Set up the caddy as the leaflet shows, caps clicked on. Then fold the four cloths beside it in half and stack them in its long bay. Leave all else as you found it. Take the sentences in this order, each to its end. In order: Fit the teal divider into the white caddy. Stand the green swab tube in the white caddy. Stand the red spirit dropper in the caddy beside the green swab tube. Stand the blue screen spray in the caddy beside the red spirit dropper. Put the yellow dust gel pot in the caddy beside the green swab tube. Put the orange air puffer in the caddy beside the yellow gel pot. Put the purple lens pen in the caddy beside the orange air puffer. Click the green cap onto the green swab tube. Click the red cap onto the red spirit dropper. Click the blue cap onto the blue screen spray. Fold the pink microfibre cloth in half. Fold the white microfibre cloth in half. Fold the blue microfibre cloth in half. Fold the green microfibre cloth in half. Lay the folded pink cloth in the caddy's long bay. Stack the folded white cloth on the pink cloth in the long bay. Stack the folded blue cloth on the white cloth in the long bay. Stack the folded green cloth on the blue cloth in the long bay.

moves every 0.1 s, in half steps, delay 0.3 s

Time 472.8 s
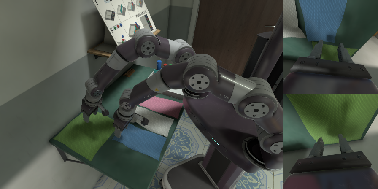C540 R425666397467593518453500412050e498572399 L466665372475596513452500412050e535573347

R447532513505500510500 L449532514504500508500
R453532513505500510500 L455532514504500508500
R460530512504498508500 L462532512504500506500
R469524510502498507500 L471524511502500505500
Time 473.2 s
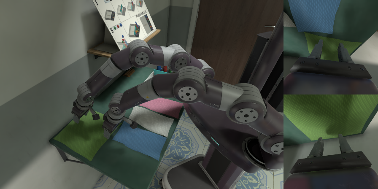C540 R413670399461589522452501412050e494580398 L455669374470594516452500412050e530581347

R477518507502500507500 L478518509502500505500
R489508502 L490508505
hold
hold
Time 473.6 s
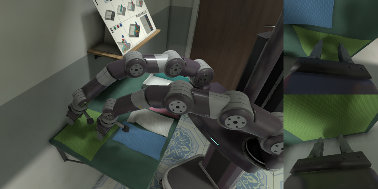C540 R404676402456586524453501412050e489591399 L445676376467593518452500412050e526594348

hold
hold
hold
R503502499 L503502497
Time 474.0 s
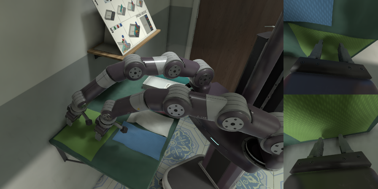C540 R402678402454586525452500412050e488594399 L444677377466592519452500412050e525596349

R503508499 L503508492
R503512497 L503514491
R503510497 L503514492
R503506499 L502510494
R503504499 L503506499
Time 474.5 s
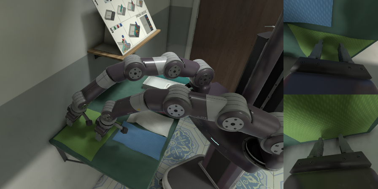C540 R402679402455586525452500412050e488595399 L444678376466592519452500412050e525597348

R503504499 L503506499
R503504499
hold
R503504499
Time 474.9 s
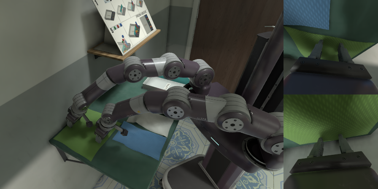C540 R402681402454585525452500412050e488597398 L444680375465592519452500412050e525598348

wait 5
L503506499500500500500
hold
hold
hold
hold
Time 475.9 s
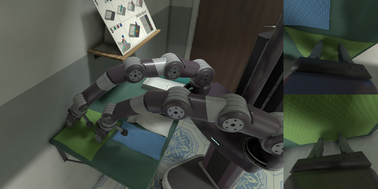C540 R402681402454585525452500412050e488597398 L444680375465592519452500412050e525599348

R503504499500500500492 L503506499500500500492
hold
R503504499501500498492 L503504497500500500492
hold
R503504499500500500492 L503506499499500497492
hold
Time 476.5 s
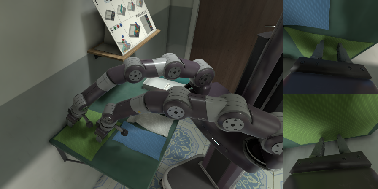C540 R402681402454585525452500412038e488597398 L444680375465592519452500412035e525598348

R504504501500500500492 L503506499500500500492
hold
R504504501501500498492 L503506499500500500492
hold
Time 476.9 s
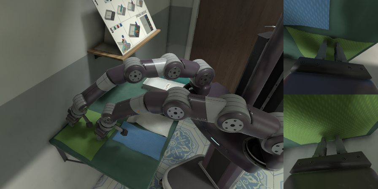C540 R402681402454585525452500412023e488597398 L443680375465592519452500412020e525599348

R504504501500500500493 L504506499500500500495
hold
R504504501501500498497 L504506499500500500497
hold
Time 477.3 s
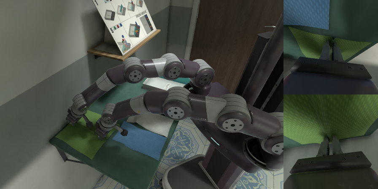C540 R402681402454585525452501412008e488597398 L443680375465592519452500412006e525599348

R503504499500500500497 L504506499499500497500
R503504499500500500500
L504506499501500498497
hold
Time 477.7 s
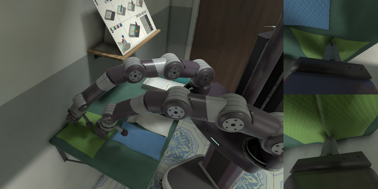C540 R402681402454585525452501412002e488597398 L443680375465592519452499412002e525598348

L504506499500500500500
hold
hold
hold
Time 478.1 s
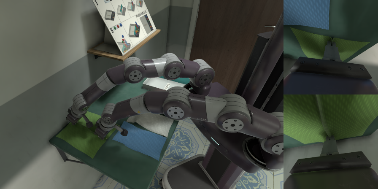C540 R402681402454585525452501412002e488597398 L443680375465592519452500412002e525599348

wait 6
R502494494 L501496496
R501482490 L500484494
R501466485498500499500 L498468489501500498500
R502456482 L497456484501500498500
R500450477 L497450478
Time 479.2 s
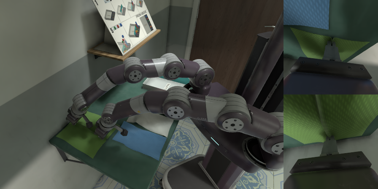C540 R402680401455585525452501412002e488596398 L443679375465592519452500412002e525598348

R496446469 L495448473
R497448465 L497448467
R502452463 L502452463
R508454458 L508452458
